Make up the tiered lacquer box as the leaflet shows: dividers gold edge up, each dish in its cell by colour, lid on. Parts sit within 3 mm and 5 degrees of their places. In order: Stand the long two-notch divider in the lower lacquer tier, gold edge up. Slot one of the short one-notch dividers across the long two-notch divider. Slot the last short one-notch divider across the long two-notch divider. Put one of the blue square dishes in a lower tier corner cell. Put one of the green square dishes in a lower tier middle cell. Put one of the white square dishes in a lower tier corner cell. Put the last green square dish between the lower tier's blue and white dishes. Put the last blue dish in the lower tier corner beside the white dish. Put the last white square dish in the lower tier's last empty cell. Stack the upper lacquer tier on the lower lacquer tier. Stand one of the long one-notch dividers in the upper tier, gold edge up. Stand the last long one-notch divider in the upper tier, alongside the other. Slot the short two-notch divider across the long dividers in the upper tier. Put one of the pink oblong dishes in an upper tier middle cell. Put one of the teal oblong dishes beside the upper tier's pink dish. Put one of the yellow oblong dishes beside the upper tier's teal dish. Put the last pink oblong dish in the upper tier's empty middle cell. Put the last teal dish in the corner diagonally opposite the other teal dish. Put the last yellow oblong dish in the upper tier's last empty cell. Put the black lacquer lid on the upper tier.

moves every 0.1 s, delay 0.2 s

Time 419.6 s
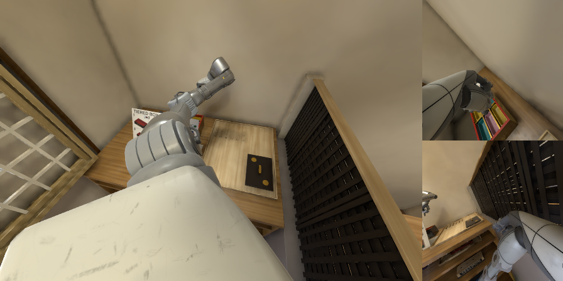C549 R536660201464552577586486550104t509490633i525612635m506613635r489613631e453607144 L490627463501600499589499454000t527417602i525385634m505463604r489457571e471590373 E564548

hold
B499499498
L500498498 B495493488
B488482472
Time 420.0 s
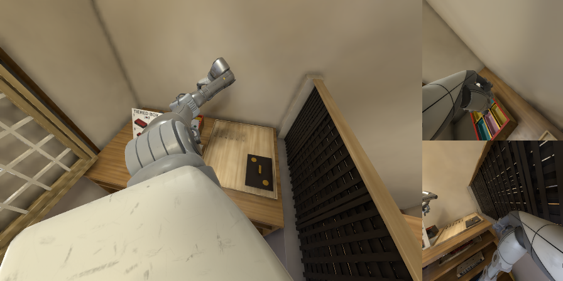C549 R536660201464552577586486550104t509490633i525612635m506613635r489613631e453607144 L490627463500600500589500454000t527417602i525385634m505463604r489457571e472590373 E564548

B481471456
B476464445
B473461441
B474463443
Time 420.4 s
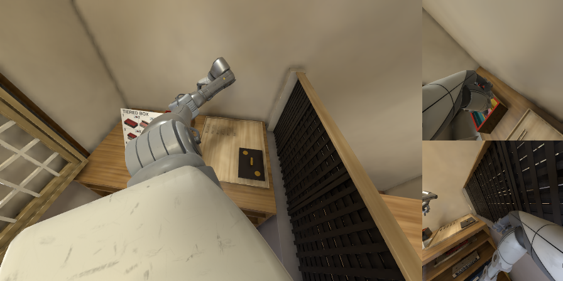C549 R536660199464552577586486550104t509490633i525612635m506613635r489613631e453607142 L490627462500600500589500454000t527417602i525385634m505463604r489457571e470590371 E564548

B479469452
B485479466
B493490484
hold
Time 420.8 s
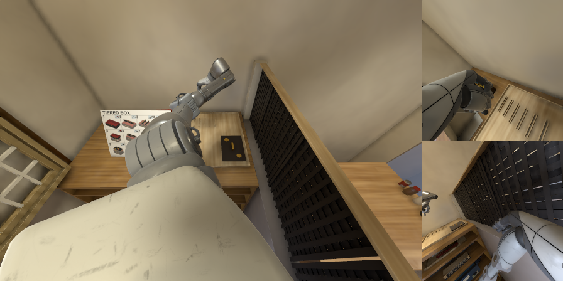C548 R536660202464552577586486550104t509490633i525612635m506613635r489613631e453607147 L490626464500600500589500454000t527417602i525385634m505463604r489457571e472590376 E564548

hold
hold
hold
hold
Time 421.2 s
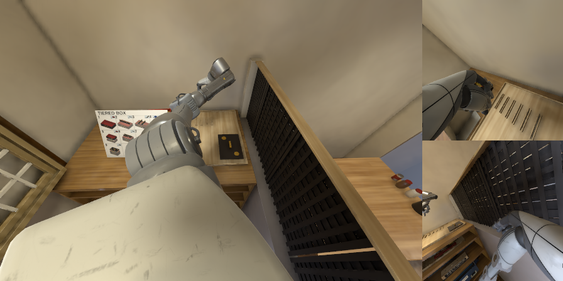C549 R536659201464553577586486550104t509490633i525612635m506613635r489613631e453607144 L490628463500600499589500454000t527417602i525385634m505463604r489457571e472590372 E564548

hold
hold
hold
hold
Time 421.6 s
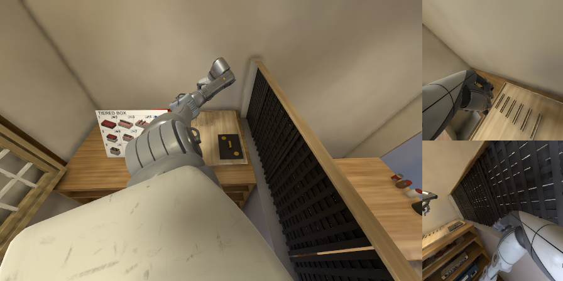C549 R536660201464552577586486550104t509490633i525612635m506613635r489613631e453607145 L490627463500600500589500454000t527417602i525385634m505463604r489457571e472590374 E564548

L507498488500507500500t496514515i501503501m501487518
L514498477500514500500t488553532i501507501m502467531
L515498473500518500500i501509501m502469527
L515499474500519500500i500509500
